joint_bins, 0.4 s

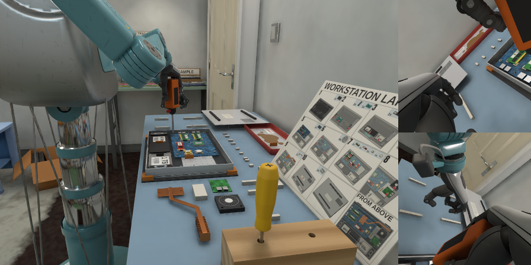R joints 42 9 -77 107 19 -74 34, 333 107 174, 5 0 -100, 62 79 3, 36, tips 21 19 125, 21 70 125, 5 69 125. L joints 9 56 -50 121 7 -57 61, 352 246 90, 1 0 -100, -100 10 -1, 28, tips 16 -17 107, 16 -77 108, 6 -43 74. Torso joints 465. Base. Camera 261 -908 348, 16 94 -30, 99 -17 0

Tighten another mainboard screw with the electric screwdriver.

142 136 125 121 169 155 83 49 126 127 129 128 128 128 127 129 128 128 128 128 128 128 128 128 74 128 128 128 128 128 128 128 128 128 128 128 128 128
